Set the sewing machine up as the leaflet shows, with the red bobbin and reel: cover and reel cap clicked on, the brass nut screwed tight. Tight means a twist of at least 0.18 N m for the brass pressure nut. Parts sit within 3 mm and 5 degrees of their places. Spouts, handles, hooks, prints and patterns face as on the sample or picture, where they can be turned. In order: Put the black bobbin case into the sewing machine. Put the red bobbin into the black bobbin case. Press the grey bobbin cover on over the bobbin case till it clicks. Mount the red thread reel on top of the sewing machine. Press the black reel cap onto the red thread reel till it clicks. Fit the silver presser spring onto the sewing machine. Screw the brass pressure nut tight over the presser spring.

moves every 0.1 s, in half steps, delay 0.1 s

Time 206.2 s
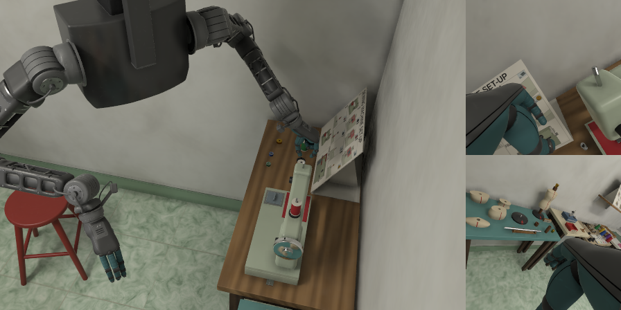C542 R419768438499600500552501415096t515488623i521606624m504606625r487607622e318708480 L570785567500600499401500515015t515474625i516432626m506456574r490460566e503700644

L520570590502496500500e477500506
L518572590502494500500e482504501
L514572589500494500500e484508499
L512572589500494500500e485512497
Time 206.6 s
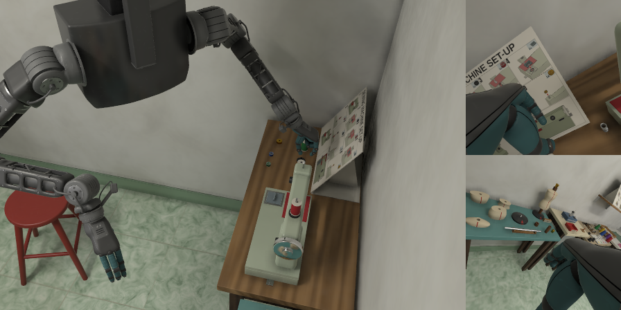C542 R419768438499600500552501415096t515488623i521606624m504606625r487607622e318708480 L573797583500600500401500512015t515474625i516432626m506456575r490460566e497701644

L508572590500494500500e486518492
L506572588500494500500e488522488
L502570581500494500500e491524485
L502564567500494500500e495528483
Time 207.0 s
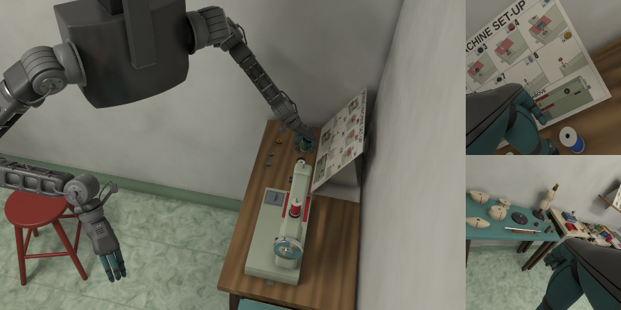C542 R419768438499600500552501415096t515488623i521606624m504606625r487607622e318708480 L575813603500600499400500508015t515474625i516432626m506456575r490460566e495704643

L502550542e497526482
L502534520e499522484
L501516506e498512490
Le499504496
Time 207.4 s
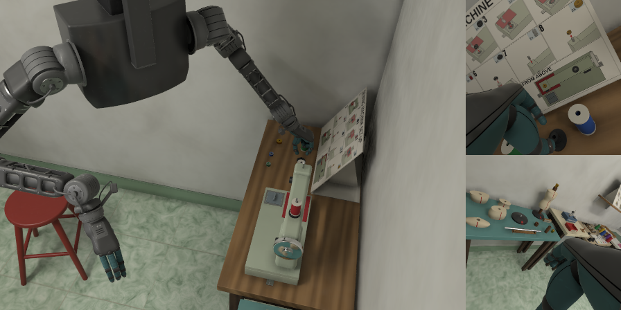C542 R419768438499600500552501415096t515488623i521606624m504606625r487607622e318708480 L576822611500600499400500506015t515474625i516432626m506456575r490460566e494709640

L500500500
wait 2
L500504500
L500512500
L502522498
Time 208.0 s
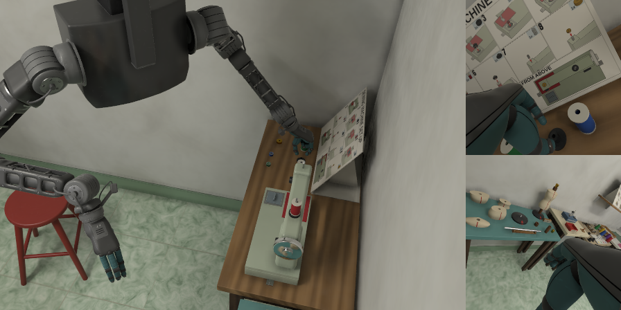C542 R419768438499600500552501415096t515488623i521606624m504606625r487607622e318708480 L576823611500600500400500506015t515474625i516432626m506456575r490460566e494710639

L502530498
L502530498
L500524500t500498500i500503500
L500516500t500494500i500506500
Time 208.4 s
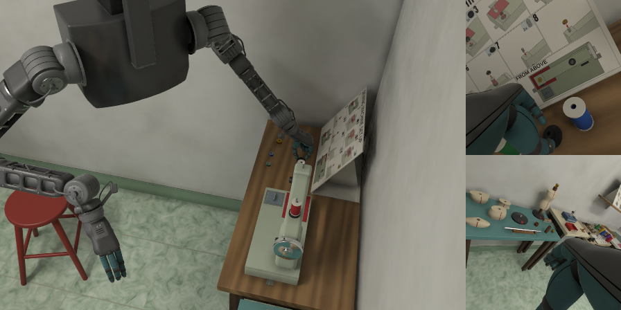C542 R419768438499600500552501415096t515488623i521606624m504606625r487607622e318708480 L576828611500600500400500506015t515474625i516432626m506456575r490460566e495714636

L500510500i500507500
L500506500t500495500i500507500
Lt500498499i500503499
Lt501491497i501509497m500500498r500500499
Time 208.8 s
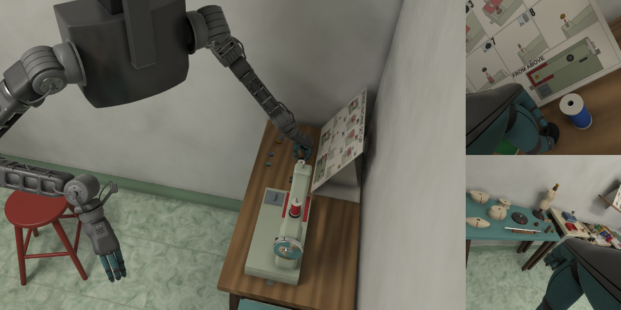C542 R419768438499600500552501415096t515488623i521606624m504606625r487607622e318708480 L576830610500600499400500506008t515470625i515438626m506456575r490460566e495716634

Lt501484495i502515494m500500497r500500497
Lt502481494i503519493m500500497
Li503518493m500500497r500500497
Lm500500497r500500497
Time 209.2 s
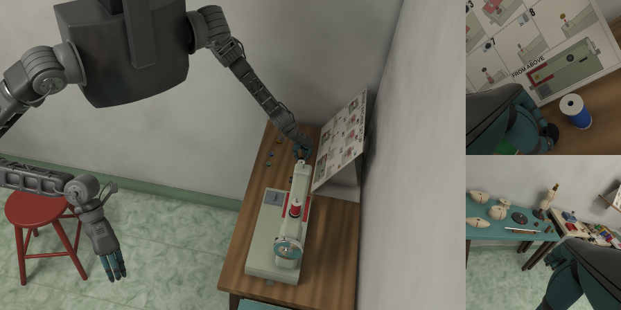C542 R419768438499600500552501415096t515488623i521606624m504606625r487607622e318708480 L576830610500600499400500506009t514471625i515438626m506456572r490460564e495716634

Lm500500497
Lm500500497r500499497
L498500500
L498490500m500500497r500499497
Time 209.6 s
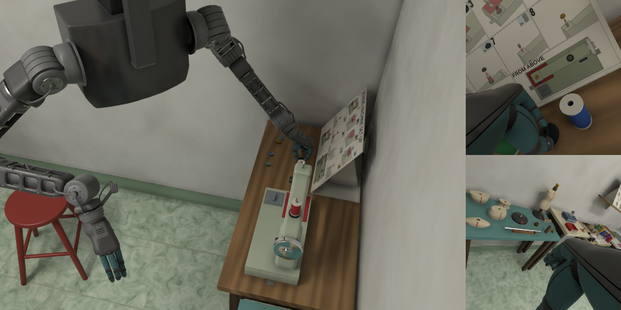C542 R419768438499600500552501415096t515488623i521606624m504606625r487607622e318708480 L576830610500600499400500506009t514471625i515438626m506456569r490459560e495716634

L500472498t503483495i503515495m500500497
L502442489t502488497i502510497m500500497r500499498e500460535
L504418479500502500500t502490498i501508498m500500497e504444544
L505402471r500499499e509432547
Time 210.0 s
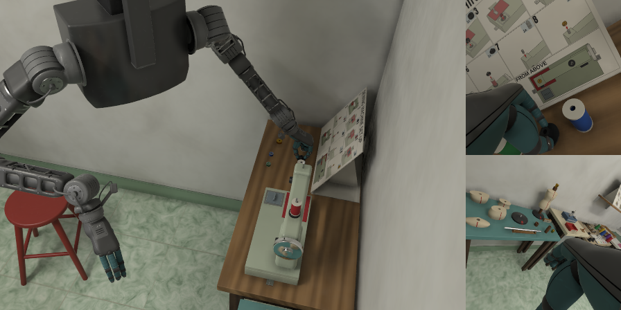C542 R419768438499600500552501415096t515488623i521606624m504606625r487607622e318708480 L576825610500600500400500506009t514471625i516439626m506456565r490458557e494712638

L506394464500504500500t502489497i501511497e512428545
L505390462500504500500t502487496i502513496e503434538
L505390460500504500500t502486496i502514495e485454527
L502394457500504500500t502484495i502516494m500499500e468476516
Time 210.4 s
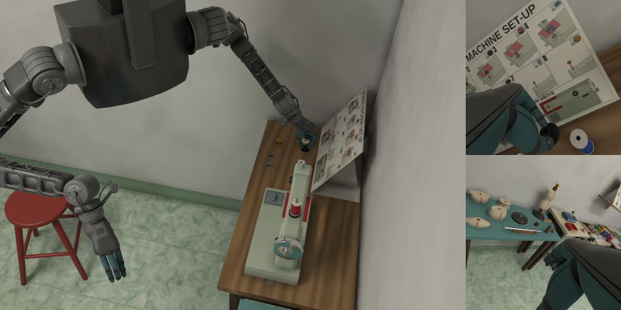C542 R419768438499600500552501415096t515488623i521606624m504606625r487607622e318708480 L577804603500600500400500508008t514470625i516438626m506456563r490457556e496698646

L501396451498504500500t502482494i503517493e460498505
L499402441498504500500t502481494i503518493e459518495
L498408431500504500500e460540483
L496418419500504500500e466562468
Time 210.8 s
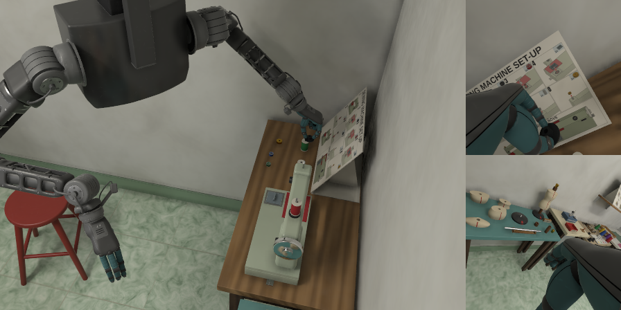C542 R419768438499600500552501415096t515488623i521606624m504606625r487607622e318708480 L577783593500600499401500511009t514470625i516438626m506455563r490457556e488697648

L492426412500504500500t502483495i503516495e473578452
L489436404500504500500t502484495i502515495e493574448
L488446401500504500500t501490497i501510497m500500499
L487454397500504500500i501509497
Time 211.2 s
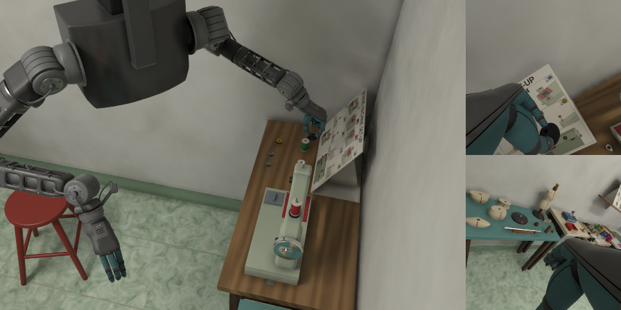C542 R419768438499600500552501415096t515488623i521606624m504606625r487607622e318708480 L576768576500600499401500513009t514470625i516438626m506455563r490457556e483710640

L488462401498504500500m500501500
L488472411498504500500t501491498
L488480421t502489497i502511497
L487480415500502500500t501491498i501509498
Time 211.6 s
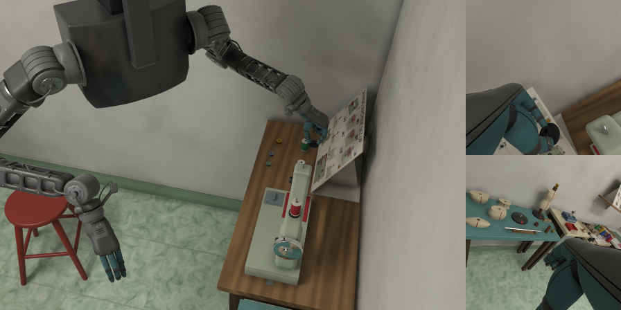C542 R419768438499600500552501415096t515488623i521606624m504606625r487607622e318708480 L573760557500600499401500516009t514471625i515438626m507455563r490457556e492718633

L483478404500504500500e560530449
L481476394e568530439
L478476392500504500500t502490498i502510497
L476476389t502488497i502511496
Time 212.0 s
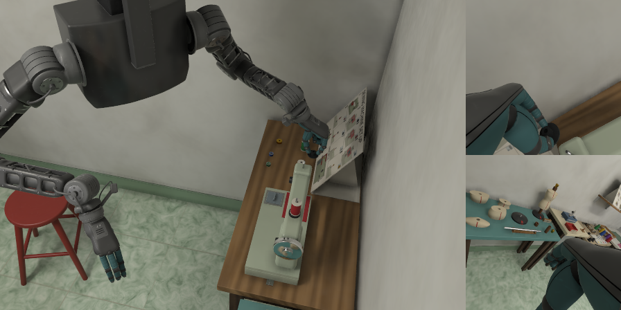C542 R419768438499600500552501415096t515488623i521606624m504606625r487607622e318708480 L570756538500600499402500518008t514470625i515438626m507456563r490457556e503724623

L472476389498504502500t502486496i502513495m500499500
L468474390t502484495i502515495
L462476393500504500500t502483494i503516494
L457478398500504500500t502481494i503518494
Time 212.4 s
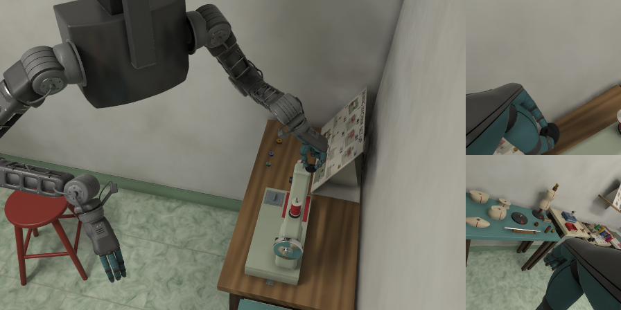C542 R419768438499600500552501415096t515488623i521606624m504606625r487607622e318708480 L565752519500600499402500520009t514470625i515438626m507455563r490457556e514730605

L454482405
L456484414498502500500
L460488426498504500500t502483495i502517494e508508430
L473500452t503481494i503518493e504504457
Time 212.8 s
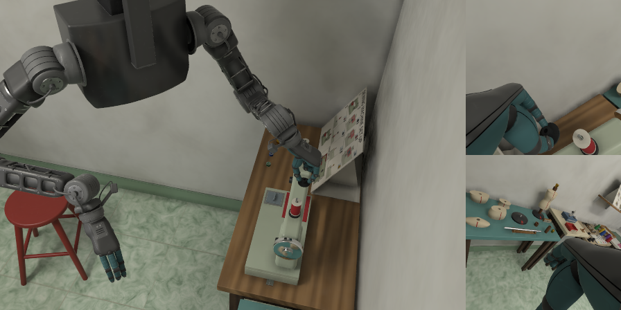C542 R419768438499600500552501415096t515488623i521606624m504606625r487607622e318708480 L556747497500600499402500522009t514470625i516438626m507455563r490457556e517734586

L487508474e500502478
L494508491t502483495i503517494
Lt501488497i501512496
Lt502491498i501509498
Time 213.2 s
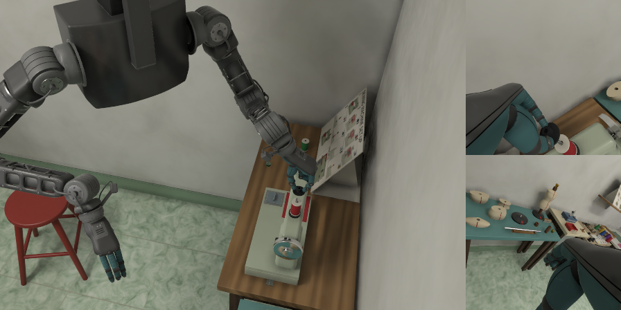C542 R419768438499600500552501415096t515488623i521606624m504606625r487607622e318708480 L552748490500600499403500523009t514470625i516438626m507455563r490457556e518735580

hold
Li501509497m500500501
L500504502498500500500t501491498i501509497
L500510502496500501500
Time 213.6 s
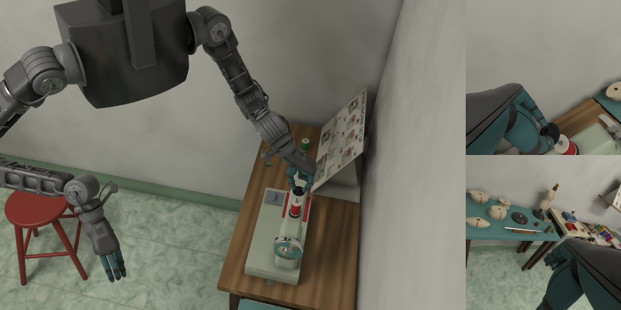C542 R419768438499600500552501415096t515488623i521606624m504606625r487607622e318708480 L552748490500600498403500523009t515470625i516438626m507455563r490457556e517735580

L499518504492500501500
L499522504491500504500
L498526502
L500526500
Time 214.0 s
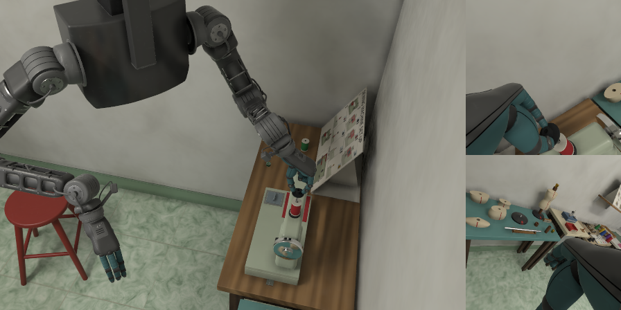C542 R419768438499600500552501415096t515488623i521606624m504606625r487607622e318708480 L552751490498600494403500523009t514471625i515438626m507455563r490457556e515735583

L500524500
L500522500
L500520500
L500518500
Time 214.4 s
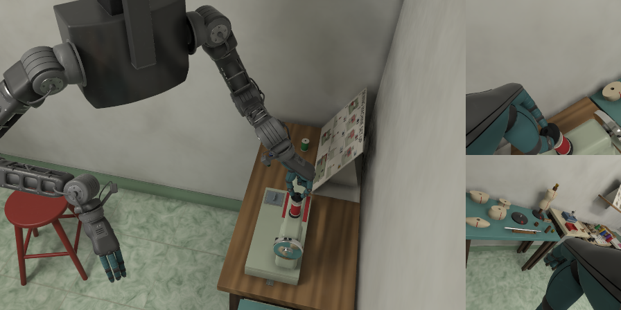C542 R419768438499600500552501415096t515488623i521606624m504606625r487607622e318708480 L552755490498600493403500523009t514471625i515438626m507455563r490457556e514736585

L500518500
L500520500
L500520500
L500520500
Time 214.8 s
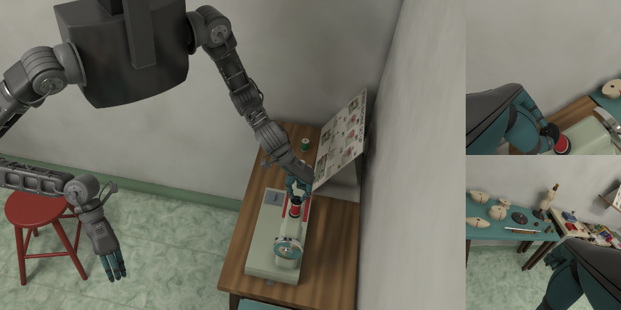C542 R419768438499600500552501415096t515488623i521606624m504606625r487607622e318708480 L552759490498600493403499523009t514471625i515438626m507455563r490457556e513736586

L498524500t501489497i501509497
L496528501500500500500t502487497i502510497
L496530501t502484496i502511497
Lt502482495i502513496m500500499
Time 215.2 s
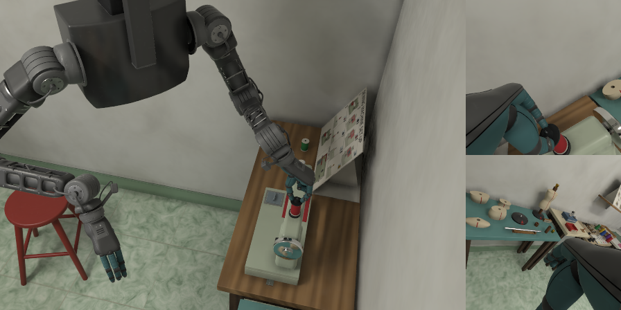C542 R419768438499600500552501415096t515488623i521606624m504606625r487607622e318708480 L552760490498600492403500523010t514472625i516440625m507455563r490457556e512736587

Lt503481494i503514495
Lt503478493i503516494
Lt503478494
Li502515494
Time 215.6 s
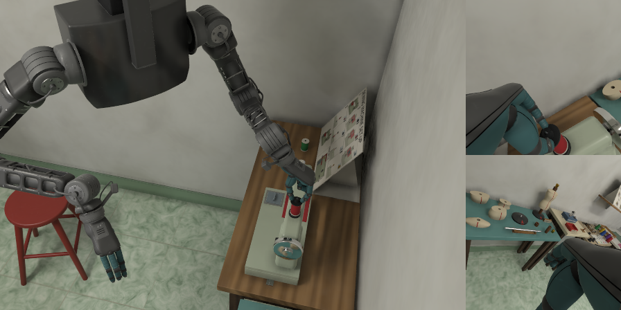C542 R419768438499600500552501415096t515488623i521606624m504606625r487607622e318708480 L553760490498600492403500523010t514473625i516441625m507455563r490457556e512736587

L494530501
L494532501
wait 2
L492522501
L492514503
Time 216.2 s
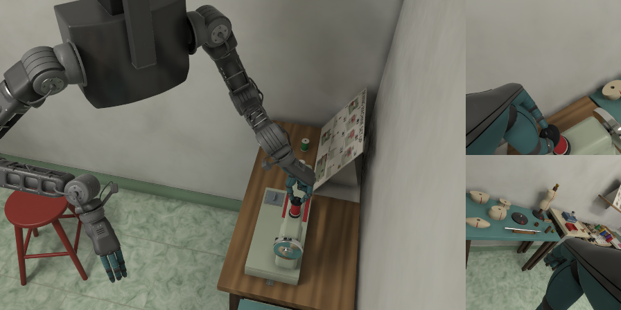C542 R419768438499600500552501415096t515488623i521606624m504606625r487607622e318708480 L553760490498600492403500523010t513473625i516441625m507455562r490457556e512736586

L494504503
L496496503
hold
L498496500
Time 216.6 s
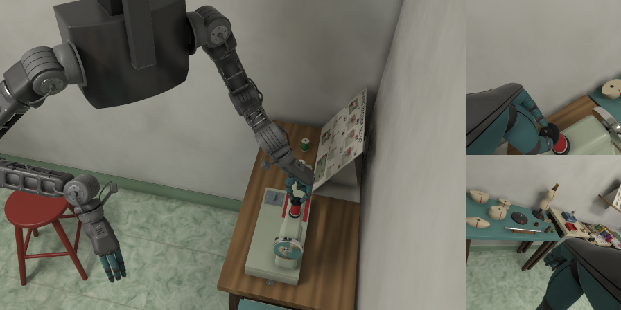C542 R419768438499600500552501415096t515488623i521606624m504606625r487607622e318708480 L552760490498600492403500523009t513470625i516438626m507455562r490457556e512736586

hold
L500496500
Le506496501
hold
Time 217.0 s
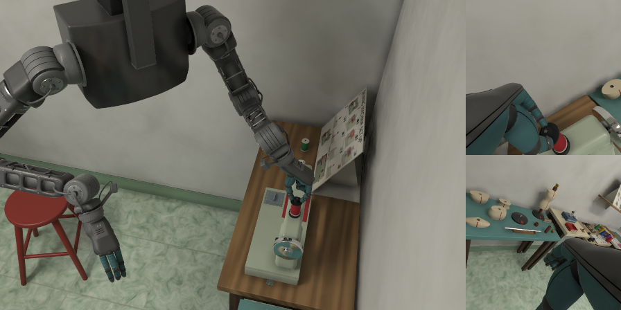C542 R419768438499600500552501415096t515488623i521606624m504606625r487607622e318708480 L552760490498600492403500523009t513470625i515438626m507455562r490457556e512736586

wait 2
Lt503483495i503516494m500500501
Lt502491497i501508497m500502503r500501504
Lt502500499i500498499m500502509r500500506
Lt501504500i499495500m500501506r500502508
